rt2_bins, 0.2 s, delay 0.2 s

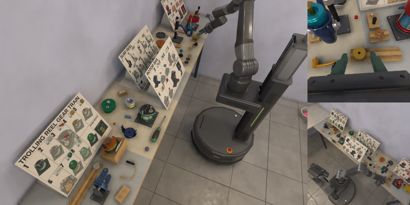R 467 -447 878, 69 -7 -72, -11 -99 0, 54. Base. Camera 228 1155 1822, 24 -59 -77, -92 -39 0

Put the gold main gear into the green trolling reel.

0 133 128 118 128 128 128 130 128 128 128
